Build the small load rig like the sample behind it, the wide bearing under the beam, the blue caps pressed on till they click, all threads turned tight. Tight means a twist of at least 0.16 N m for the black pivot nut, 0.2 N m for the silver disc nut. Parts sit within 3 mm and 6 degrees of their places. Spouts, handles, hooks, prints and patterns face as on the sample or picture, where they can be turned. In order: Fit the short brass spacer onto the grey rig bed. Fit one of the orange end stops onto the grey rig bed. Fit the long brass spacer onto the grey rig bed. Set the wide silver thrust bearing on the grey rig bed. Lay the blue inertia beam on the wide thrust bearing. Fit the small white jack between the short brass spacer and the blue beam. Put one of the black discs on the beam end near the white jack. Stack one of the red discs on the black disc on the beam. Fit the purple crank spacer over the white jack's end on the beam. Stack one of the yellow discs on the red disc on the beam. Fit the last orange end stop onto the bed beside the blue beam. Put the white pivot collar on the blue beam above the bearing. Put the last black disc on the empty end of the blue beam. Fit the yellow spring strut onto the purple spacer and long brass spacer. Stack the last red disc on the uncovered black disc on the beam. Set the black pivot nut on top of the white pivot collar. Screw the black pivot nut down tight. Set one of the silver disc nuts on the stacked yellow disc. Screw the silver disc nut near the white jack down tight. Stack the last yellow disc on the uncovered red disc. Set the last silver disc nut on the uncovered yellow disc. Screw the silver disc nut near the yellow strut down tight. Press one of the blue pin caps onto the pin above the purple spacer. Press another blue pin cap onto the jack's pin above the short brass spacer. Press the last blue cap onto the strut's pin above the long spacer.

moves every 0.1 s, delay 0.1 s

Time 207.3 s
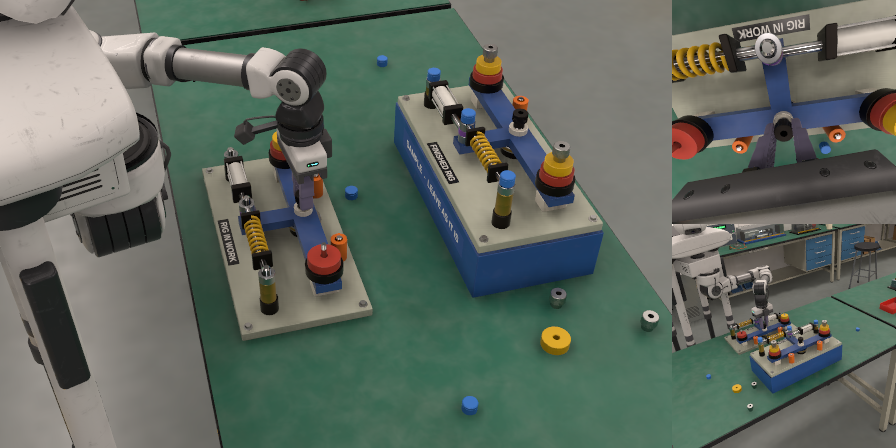C543 R482742525500600500468500595023e397694552

hold
hold
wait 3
R500496500
R500490499500499500500
R501481498499497500500
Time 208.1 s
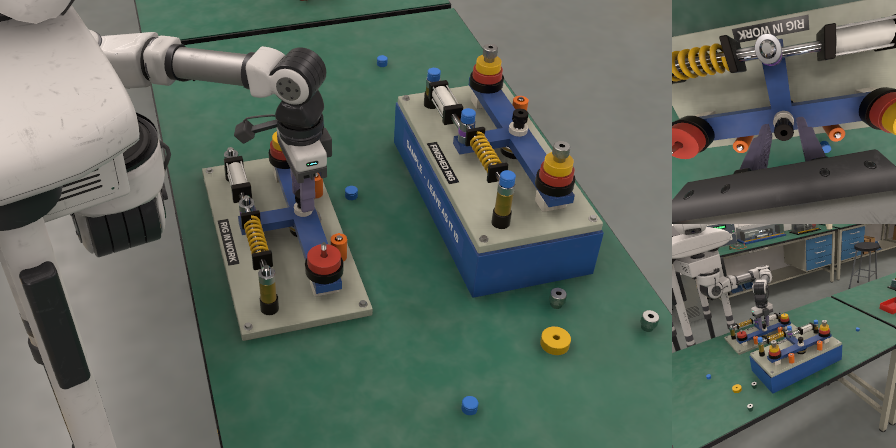C543 R482741525500600500468500595035e397693552

R503474496499496500510
R508474490498493500500e509470502
R514479482498489501500e518463503
R521488472497485501500e530471505
R527497464496483501500
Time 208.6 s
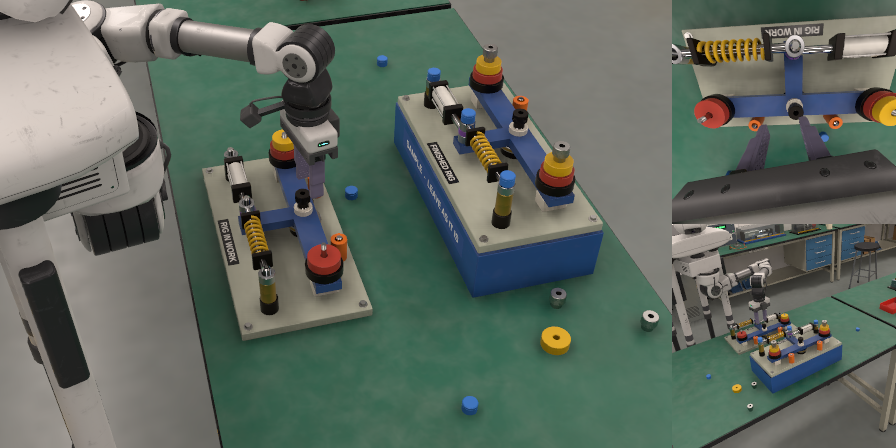C543 R486729520499600498456502590046e401682553

R531503461496481501500
R532505460496481501500
R535506461496481501500
R537506463496480501500
R540507466496480500500
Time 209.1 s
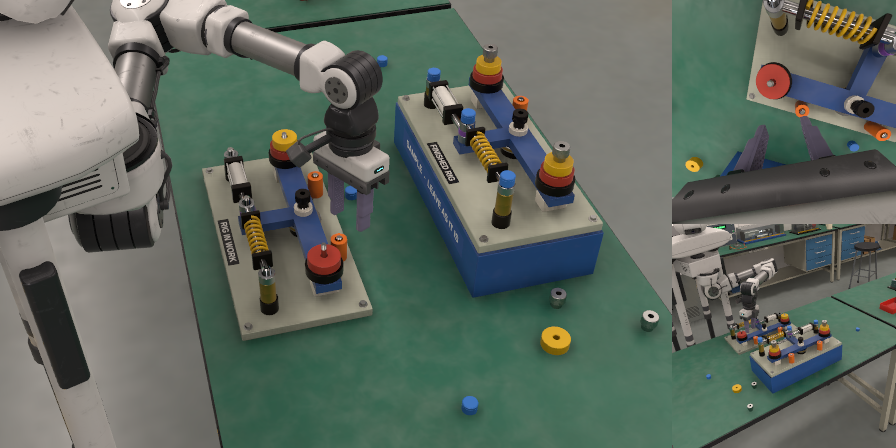C543 R502731500499600491430506571045e425676555

R541507468496480500500
R543506470497480501500
R543506471497480501500
R544507471497480500500
R544507472497480500500
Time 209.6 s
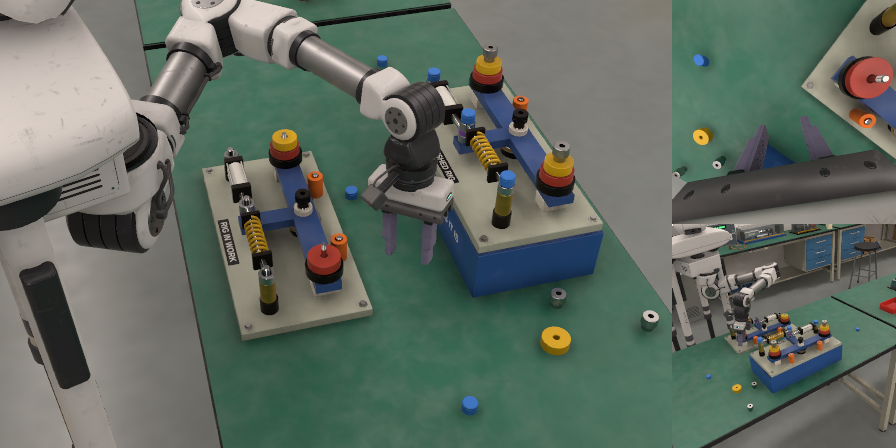C543 R524735485502599486409507542045e451674551

R545506476497480501500
R547506480497480501500
R549506485498480501500
R551507488498481501500e536511480
R552507491498481501500e534513479
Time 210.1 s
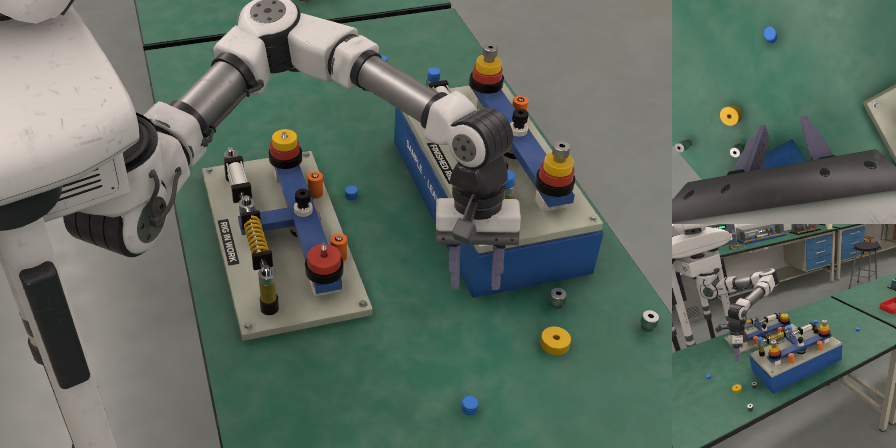C543 R547738474505598483400506508045e473675542

R552507492498480501500e533512477
R552506493499480500500
R552506494499480500500
R552507497499480501500
R552507500498480501500
